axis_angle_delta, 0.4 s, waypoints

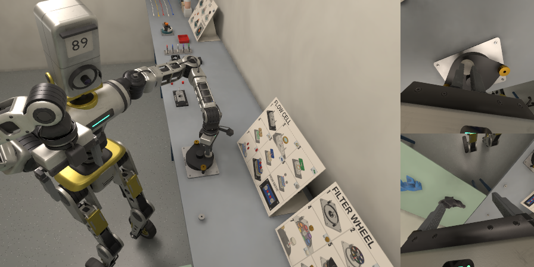R 327 -236 1313, 0 0 -100, 0 100 0, 110. L 346 342 911, 0 0 -100, 17 -99 0, 16. Base. Camera 769 -427 1833, -38 62 -68, 84 55 3

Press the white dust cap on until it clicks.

left position: 0.0 0.1 -1.8; rotation: -0.63 0.76 -0.19 0.1
base: 0.0 0.0 0.0
